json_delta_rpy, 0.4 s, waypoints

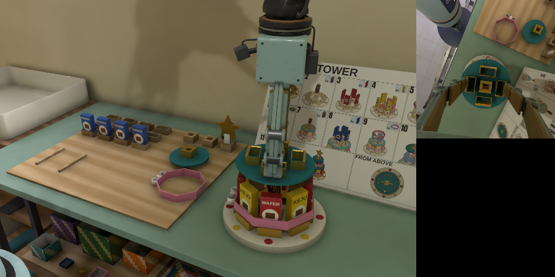R 525 -348 165, 0 2 -100, 96 27 1, 114. Camera -140 -580 551, 77 45 -45, 49 -87 -4

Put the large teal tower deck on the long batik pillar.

{"arm": {"position": {"x": -0.3, "y": -2.5, "z": -7.3}, "rotation": {"roll": -1.3, "pitch": -0.1, "yaw": -0.2}, "grip": 0.64}}
